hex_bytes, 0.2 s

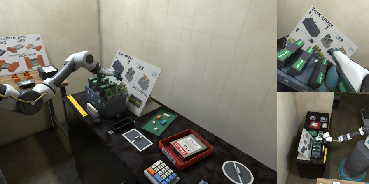R -152 482 930, 9 99 8, 75 -12 65, 96, tips 16 -37 106, 21 131 106, 4 130 108, -12 129 106, -30 123 86. Base. Camera 638, 3 48 87, 100 -6 0

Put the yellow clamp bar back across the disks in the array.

8008008008008008000008008008008008008008008008008008008007FB8107E9800800800
